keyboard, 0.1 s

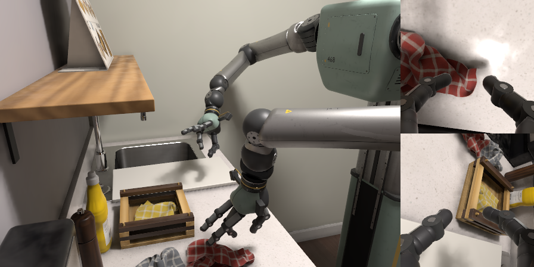R 16 392 940, -16 57 -81, -57 -72 -39, 35, tips 0 -27 145, 23 101 130, 0 26 147, -23 103 129. L 107 484 618, -8 98 16, 95 2 32, 37, tips 0 28 145, 23 -102 129, 0 -26 147, -23 -103 129. Base. Camera 1465, 0 33 94, 100 1 0

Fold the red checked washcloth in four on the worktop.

L> f1
